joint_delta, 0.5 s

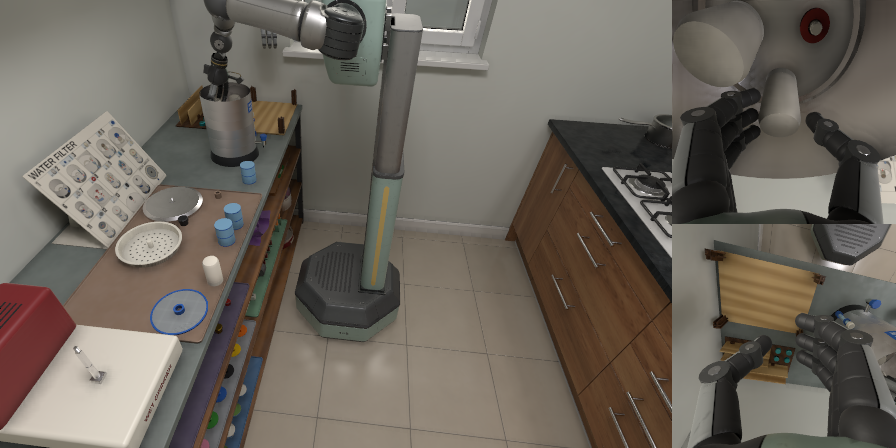R joints 141 66 -136 117 -84 17 27, 438 -404 1221, 0 -1 -100, -28 96 -1, 25, tips 0 -23 145, 23 21 147, 0 21 146, -23 20 146. L joints 100 -8 -118 74 -64 2 84, 590 -85 1081, 26 2 -96, 0 100 2, 51, tips 0 33 144, 23 -33 147, 0 -36 147, -23 -34 147. Torso joints 924. Base. Camera -24 1314 1723, 6 -75 -66, -99 -11 3

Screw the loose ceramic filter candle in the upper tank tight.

R500499500500500500501499t500500500i500500500m500500500r500500500 L500501500500501499500492t500493500i500509500m500501499r500511500 B500500500
